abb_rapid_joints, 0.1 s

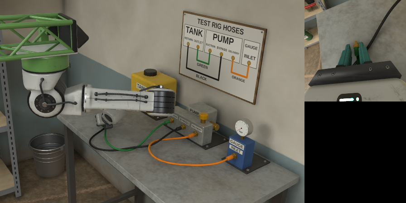R joints 25 87 -114 115 -133 18 34, 665 351 22, 10 81 -58, 99 -12 0, 24. Torso joints 389. Base. Camera 45 -1106 789, 48 79 -38, 86 -51 4
MoveAbsJ [24.6,86.7,-114.0,115.1,-133.2,18.2,34.4], vmax, fine, tool0;
g_MoveTo 24.4;
Set_torso [389.3];
Set_base [0.0,0.0,0.0];

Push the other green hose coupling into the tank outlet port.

g_MoveTo 0.4;
Set_base [0.2,0.1,0.0];
